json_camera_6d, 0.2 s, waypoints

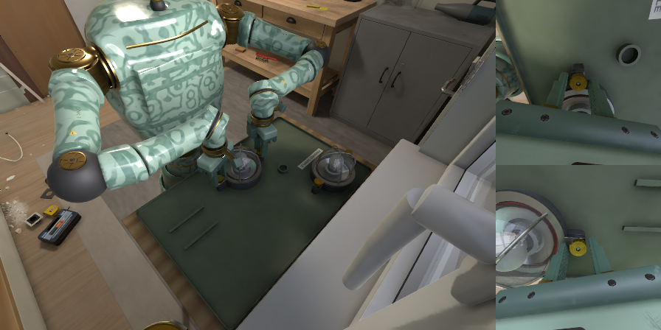R -88 39 750, 0 66 75, -50 65 -57, 33. L 42 -53 832, 0 66 75, 46 67 -59, 33. Base. Camera 649, 0 -66 -75
{"right": {"position": [-0.088, 0.039, 0.750], "rotation": [0.864, 0.379, -0.330, -0.503, 0.646, -0.574], "gripper": 0.033}, "left": {"position": [0.042, -0.053, 0.832], "rotation": [0.889, -0.342, 0.305, 0.459, 0.666, -0.589], "gripper": 0.033}, "base": [0.000, 0.000, 0.000]}

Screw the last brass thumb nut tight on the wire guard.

{"right": {"position": [-0.089, 0.039, 0.750], "rotation": [0.993, 0.090, -0.073, -0.116, 0.743, -0.659], "gripper": 0.033}, "left": {"position": [0.043, -0.053, 0.833], "rotation": [0.639, -0.576, 0.511, 0.770, 0.479, -0.422], "gripper": 0.033}, "base": [0.000, 0.000, 0.000]}
